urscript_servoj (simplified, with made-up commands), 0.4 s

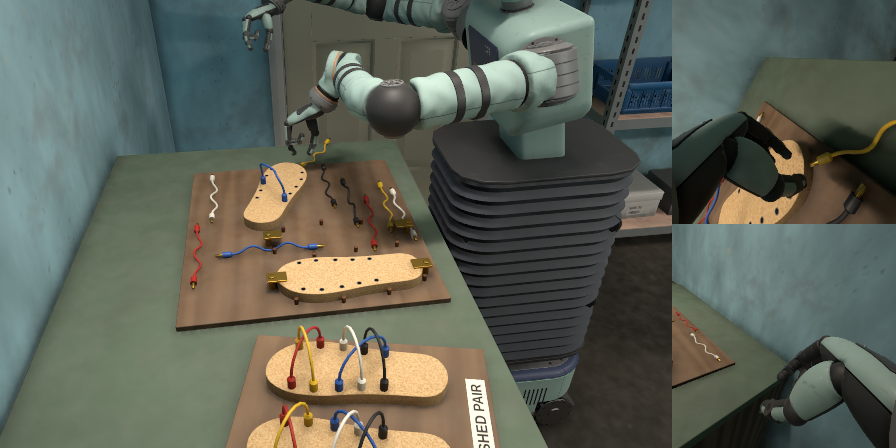R joints 63 73 -30 89 121 -64 27, 616 -254 218, 2 52 -85, 92 33 22, 16, tips 13 20 105, 13 59 105, 5 36 62. L joints 93 39 -77 106 80 -102 109, 534 21 64, 0 15 -99, -98 17 2, 12, tips 13 -22 104, 13 -56 105, 6 -36 62. Torso joints 171. Base. Camera 593 1162 632, -10 -82 -56, -99 12 0
right: servoj([1.1044, 1.2687, -0.5152, 1.5577, 2.1188, -1.1150, 0.4772])
right: rq_move(206)
right: set_thumb([0.013, 0.020, 0.105])
right: set_index([0.013, 0.059, 0.105])
right: set_middle([0.005, 0.036, 0.062])
left: servoj([1.6231, 0.6759, -1.3458, 1.8516, 1.3978, -1.7771, 1.9074])
left: rq_move(217)
left: set_thumb([0.013, -0.022, 0.104])
left: set_index([0.013, -0.056, 0.105])
left: set_middle([0.006, -0.036, 0.062])
set_torso([0.171])
set_base([0.000, 0.000, 0.0000])

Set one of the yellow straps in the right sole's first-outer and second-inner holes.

right: servoj([1.0956, 1.2836, -0.4983, 1.5448, 2.1439, -1.1246, 0.4592])
right: set_thumb([0.013, 0.020, 0.104])
right: set_middle([0.005, 0.037, 0.063])
left: servoj([1.7003, 0.5506, -1.4558, 1.8001, 1.3999, -1.9380, 1.8606])
left: set_thumb([0.012, -0.022, 0.104])
left: set_index([0.013, -0.057, 0.106])
set_base([0.000, 0.000, -0.0002])
